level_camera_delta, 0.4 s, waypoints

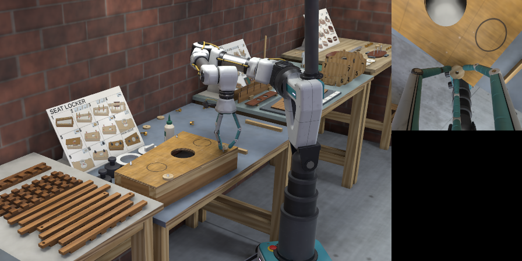R 124 843 1929, -2 100 -5, 55 5 83, 34, tips 0 -22 199, 22 12 199, -21 12 199. Base. Camera 971, 0 37 93, 100 -1 0

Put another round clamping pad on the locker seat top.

R500513502500500500485t500505499i493496498m505495498
